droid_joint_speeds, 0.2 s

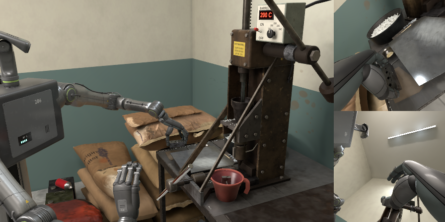R joints 41 6 52 145 -97 -103, 644 -46 265, -10 98 18, -25 -20 95, 56, tips 18 19 148, 24 93 149, 5 93 149, -15 93 145, -32 95 130. L joints -4 70 104 40 -68 55, 515 685 77, 0 0 -100, -80 -61 0, 85, tips 17 -6 148, 25 -109 149, 5 -110 149, -15 -103 145, -32 -105 130. Torso joints 651. Camera 1165 -909 817, -39 87 -30, 92 40 -3

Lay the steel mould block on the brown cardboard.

[0.00, 0.00, -0.01, 0.00, 0.00, 0.00, 0.51, 0.000, 0.000, 0.000, 0.000, 0.000, 0.000, 0.000, 0.000, 0.000, 0.000, 0.000, 0.000, 0.000, 0.000, 0.000, 0.02, -0.20, -0.07, -0.16, -0.04, -0.08, 0.38, 0.000, 0.000, 0.000, 0.000, 0.000, 0.000, 0.000, 0.000, 0.000, 0.000, 0.000, 0.000, 0.000, 0.000, 0.000, 0.000]
